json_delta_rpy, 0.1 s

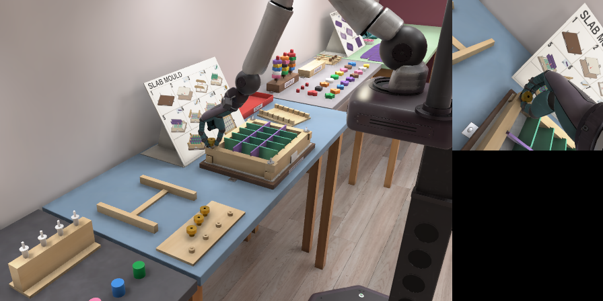R 569 137 940, -1 0 -100, 98 18 -1, 14, tips 14 32 123, 24 62 125, 6 60 125, -10 43 56, -22 42 51. Base. Camera -125 1206 1524, 46 -77 -44, -86 -52 1

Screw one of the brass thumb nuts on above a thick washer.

{"arm": {"position": {"x": -0.2, "y": -0.4, "z": 0.2}, "rotation": {"roll": -0.1, "pitch": -0.2, "yaw": -5.7}, "grip": 0.00}}
